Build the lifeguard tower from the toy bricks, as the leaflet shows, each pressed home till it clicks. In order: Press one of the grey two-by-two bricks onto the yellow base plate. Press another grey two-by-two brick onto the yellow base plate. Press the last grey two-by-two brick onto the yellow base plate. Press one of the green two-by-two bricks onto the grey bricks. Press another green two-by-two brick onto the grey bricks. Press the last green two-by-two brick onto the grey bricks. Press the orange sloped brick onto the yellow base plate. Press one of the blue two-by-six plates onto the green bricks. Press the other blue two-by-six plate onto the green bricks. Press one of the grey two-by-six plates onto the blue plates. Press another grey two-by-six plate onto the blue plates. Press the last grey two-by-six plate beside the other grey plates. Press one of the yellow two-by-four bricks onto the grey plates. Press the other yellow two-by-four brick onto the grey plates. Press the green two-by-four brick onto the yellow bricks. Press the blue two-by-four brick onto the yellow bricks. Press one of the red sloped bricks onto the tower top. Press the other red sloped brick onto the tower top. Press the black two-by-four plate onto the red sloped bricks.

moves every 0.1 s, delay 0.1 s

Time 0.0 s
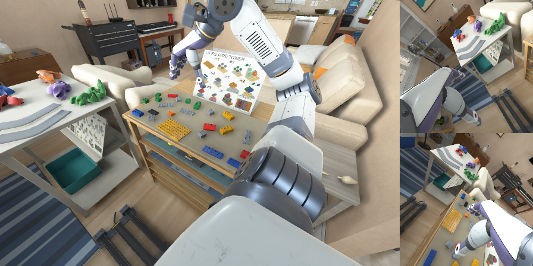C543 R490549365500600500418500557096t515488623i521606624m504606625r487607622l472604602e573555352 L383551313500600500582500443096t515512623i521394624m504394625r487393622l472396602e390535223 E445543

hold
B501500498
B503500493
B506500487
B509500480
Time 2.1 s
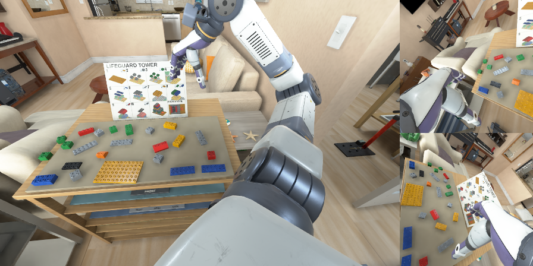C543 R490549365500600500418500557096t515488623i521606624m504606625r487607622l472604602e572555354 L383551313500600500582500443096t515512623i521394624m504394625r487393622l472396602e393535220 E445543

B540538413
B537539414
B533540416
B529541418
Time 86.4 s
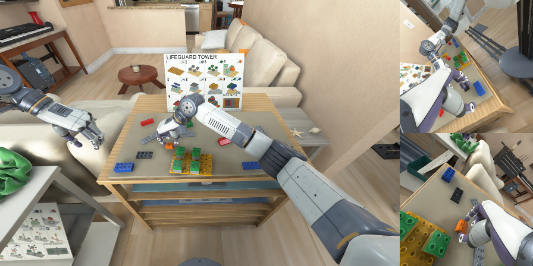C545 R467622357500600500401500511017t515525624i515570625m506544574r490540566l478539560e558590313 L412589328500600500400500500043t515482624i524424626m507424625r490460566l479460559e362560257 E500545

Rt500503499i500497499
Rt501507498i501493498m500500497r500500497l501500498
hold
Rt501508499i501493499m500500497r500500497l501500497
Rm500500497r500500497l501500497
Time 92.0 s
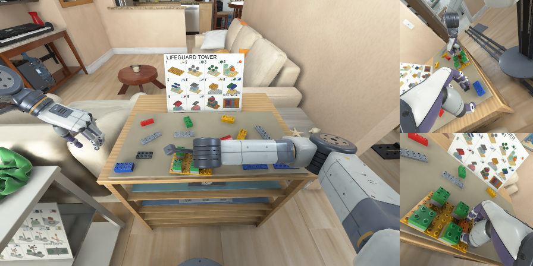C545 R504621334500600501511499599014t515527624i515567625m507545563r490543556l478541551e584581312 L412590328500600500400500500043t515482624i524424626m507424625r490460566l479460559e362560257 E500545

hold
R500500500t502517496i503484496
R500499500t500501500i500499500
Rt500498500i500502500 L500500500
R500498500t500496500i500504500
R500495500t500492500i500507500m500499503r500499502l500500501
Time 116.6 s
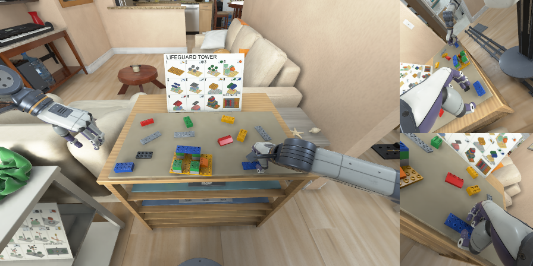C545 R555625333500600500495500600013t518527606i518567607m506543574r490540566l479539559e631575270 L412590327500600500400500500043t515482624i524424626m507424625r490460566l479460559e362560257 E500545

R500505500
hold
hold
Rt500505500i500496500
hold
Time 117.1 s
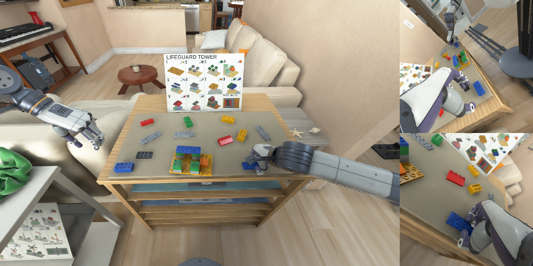C545 R555627333499600500495500600013t518527606i518567607m506543574r490540566l479539559e631576270 L412590327500600500400500500043t515482624i524424626m507424625r490460566l479460559e362560257 E500545

Ri500496500
R500501500i500495500
Rt500497500i500498500
Rt500499499i500498499m500500499r500500499
Rt500500499m500500497r500500497l500500498
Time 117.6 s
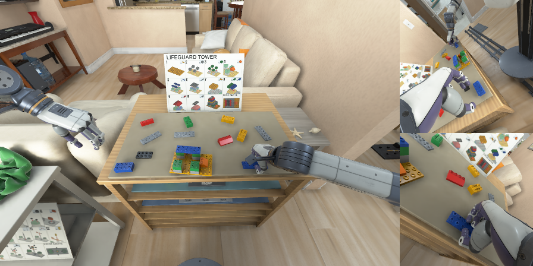C545 R555627333499600500495500600007t518531606i518563608m506543574r490540566l479539559e631576270 L412590327500600500400500500043t515482624i524424626m507424625r490460566l479460559e362560257 E500545

Rt500502499i500497499
Rm501500497r500500497l501500497
Rm501500497r500500497
Rt500502499r500501498l501501498
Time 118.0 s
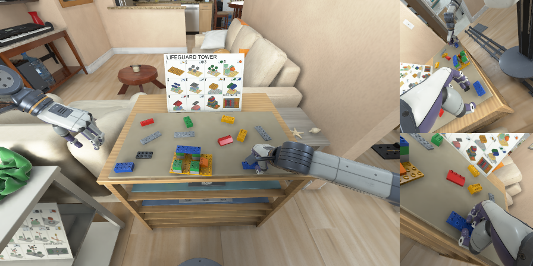C545 R555627333499600500495500600007t518530606i518562608m506543571r490540563l479539557e631576270 L412590327500600500400500500043t515482624i524424626m507424625r490460566l479460559e362560257 E500545

Rm500501498l500501498
Rr499501499
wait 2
R500499500
R499497500
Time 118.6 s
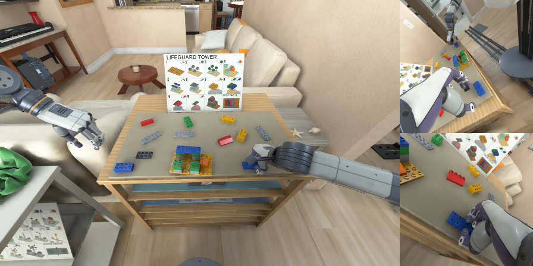C545 R555627333499600500495500600008t518531606i518562608m507544568r490541560l479540555e631576270 L412590327500600500400500500043t515482624i524424626m507424625r490460566l479460559e362560257 E500545

R496493500500501500500
R490488500
R477477499500501500500e487500525
R463467497500502499500e476502541
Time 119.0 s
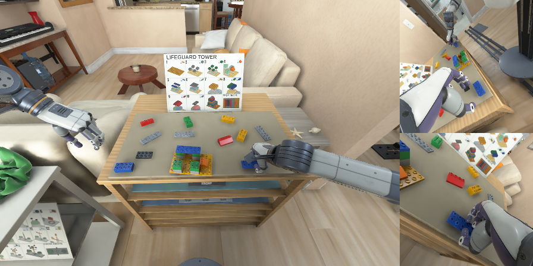C545 R553624332499600500496500600007t518531606i518562608m507544568r490541560l479540555e630577272 L412590327500600500400500500043t515482624i524424626m507424625r490460566l479460559e362560257 E500545

R448467496e461506555
R440473496499503499500
R437485495499503499500
R436494495500503500500
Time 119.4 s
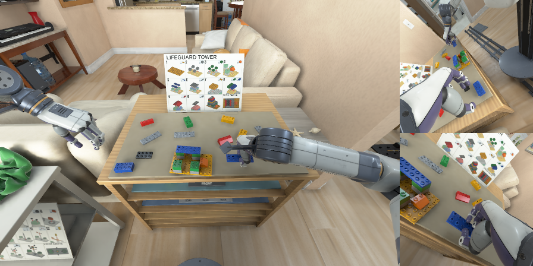C545 R534612331500600500498500600007t518531606i518562608m507544568r490541560l479540555e615579292 L412590327500600500400500500043t515482624i524424626m507424625r490460566l479460559e362560257 E500545

R435499495500503500500e434497545
R437500495500503500500i501497498e437477541
R439500495500503499500e438465536
R444500495m500500499e443463527
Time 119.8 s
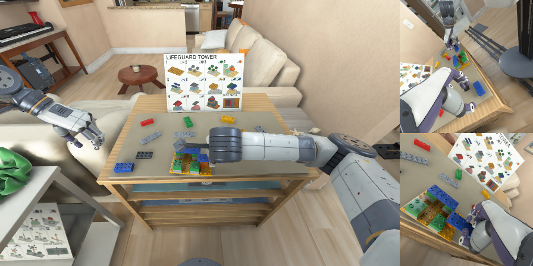C545 R507611329500600500503500600007t518531606i518562608m507544568r490541560l479540555e588578311 L412590327500600500400500500043t515482624i524424626m507424625r490460566l479460559e362560257 E500545

R457500497500502500500r500501499e455467518
R472502498e470478509
R486505499e486490504
R495508500i500497499
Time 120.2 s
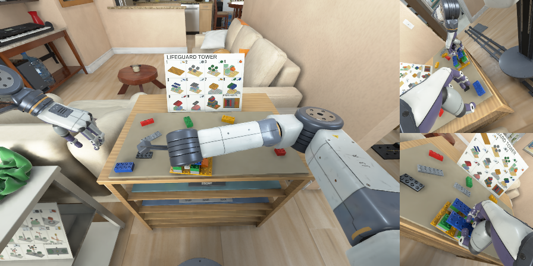C545 R489611327502600500506500600008t518531606i518563608m507544567r490541560l479540555e569565319 L412590327500600500400500500043t515482624i524424626m507424625r490460566l479460559e362560257 E500545

R500508500m500500501
R500505500r500500501
hold
hold
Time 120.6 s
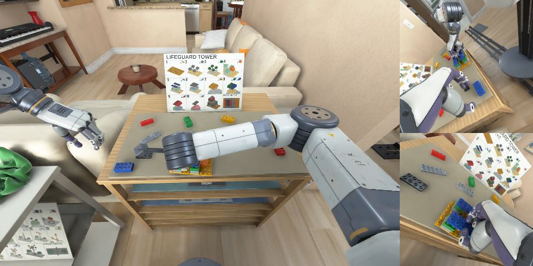C545 R488614327501600500506500600007t518531606i518563608m507544568r490541560l479540555e568565319 L412590327500600500400500500043t515482624i524424626m507424625r490460566l479460559e362560257 E500545

hold
R501501499501499501500
R501501498501498502500
R501502498
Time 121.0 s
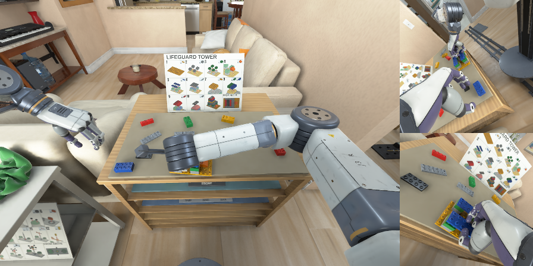C545 R488614327500600500505500600007t518531606i518563608m507544568r490541561l479540555e568565319 L412590327500600500400500500043t515482624i524424626m507424625r490460566l479460559e362560257 E500545

R501502500
R500503500
R500503500
hold
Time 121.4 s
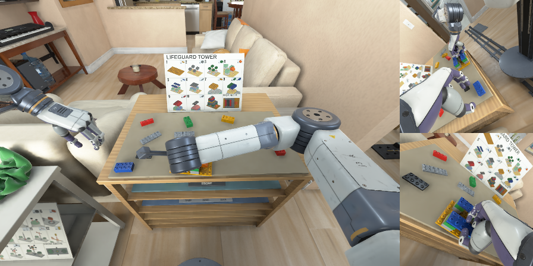C545 R488615327499600501504499600007t518531606i518563608m507544568r490541561l479540555e569566319 L412590327500600500400500500043t515482624i524424626m507424625r490460566l479460559e362560257 E500545

hold
R500504500
R500507500
R500510500499500499500r500500499
R500513500i501496499m500500499
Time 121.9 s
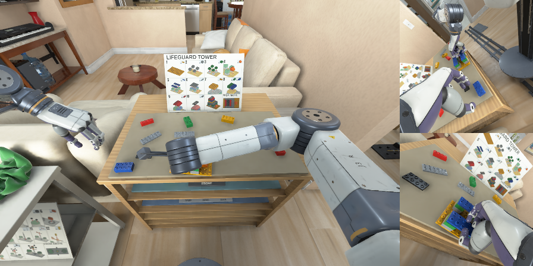C545 R488615327499600501504499600007t518531606i518563607m507544568r490541561l479540555e569567319 L412589328500600500400500500043t515482624i524424626m507424625r490460566l479460559e362560258 E500545

R500517500
R500519500
hold
hold
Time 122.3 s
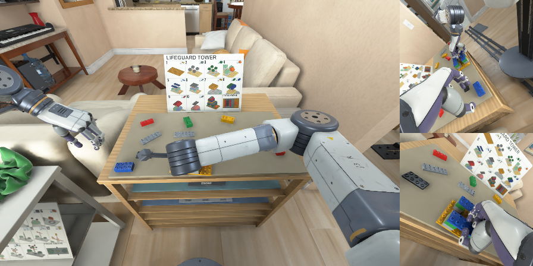C545 R488617328499600502504498600008t518531604i518564606m507544567r490541560l479540554e569568320 L412589328500600500400500500043t515482624i524424626m507424625r490460566l479460559e362560258 E500545

R500512501
R500508501
R500504501
R500501501
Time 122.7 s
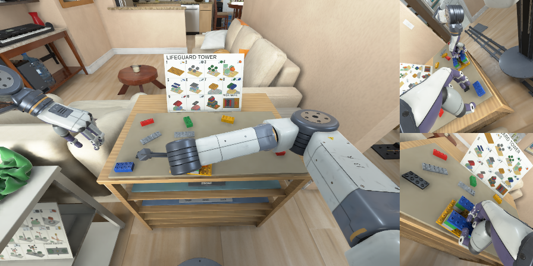C545 R488616327499600501504499600008t518531605i518563606m507544567r490541560l479540554e569568319 L412590328500600500400500500043t515482624i524424626m507424625r490460566l479460559e362560258 E500545

R500501500
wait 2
R500501500i500498500
R500500500t500500499i500499500
Rt500498500i500502500
R500499500t500496501i500503500
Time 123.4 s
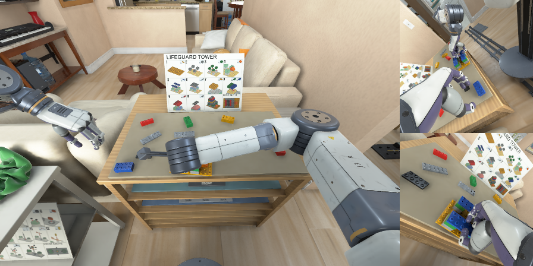C545 R488616327500600500504500600008t518531606i518563608m507544567r490541560l479540554e569567319 L412589327500600500400500500043t515482624i524424626m507424625r490460566l479460559e362560257 E500545

R500497500t500497500
R500494501m500500502r500500502l500500501
R499489505i499501500m500500504r500499503l500499502e499491501
R498486512500499500500t499500500m500500505r500498503l501498503e500488501
